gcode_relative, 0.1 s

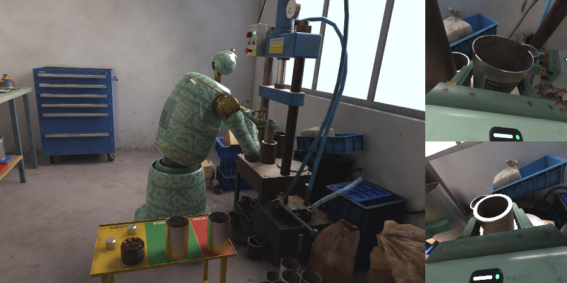R 660 53 735, 94 27 -23, 28 -96 0, 62. L 645 176 747, 67 -68 -28, -71 -70 0, 83. Base. Camera -425 -1519 1141, 38 88 -28, 93 -38 5

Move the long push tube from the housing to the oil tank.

T1 G91 G1 X-11.5 Y-19.0 Z-7.6 A0.0 B-0.1 C-2.1 S51.8
T2 G91 G1 X10.3 Y-17.1 Z-7.7 A-0.1 B-0.1 C2.0 S72.8
